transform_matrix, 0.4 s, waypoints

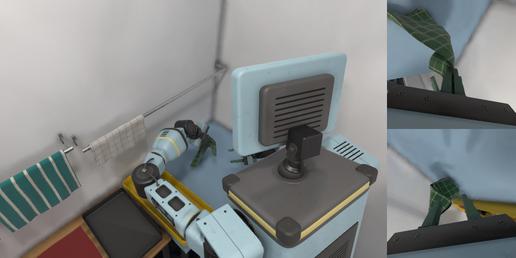R 437 -140 144, 63 46 -62, -77 27 -58, 47. L 539 -65 212, -2 -69 -72, 37 -68 64, 2. Base. Camera -122 456 1099, 60 -39 -70, -52 -85 2
right matrix: 0.097 -0.767 0.634 0.437 -0.846 0.273 0.459 -0.140 -0.525 -0.581 -0.622 0.144; gripper: 0.047
left matrix: 0.928 0.373 -0.019 0.539 0.257 -0.676 -0.691 -0.065 -0.270 0.636 -0.723 0.212; gripper: 0.002
base: 0.000 0.000 0.000

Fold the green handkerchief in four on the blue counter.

right matrix: -0.027 -0.737 0.675 0.453 -0.753 0.459 0.471 -0.138 -0.657 -0.496 -0.568 0.169
left matrix: 0.905 0.424 0.041 0.557 0.331 -0.639 -0.694 -0.077 -0.268 0.642 -0.719 0.230; gripper: 0.003
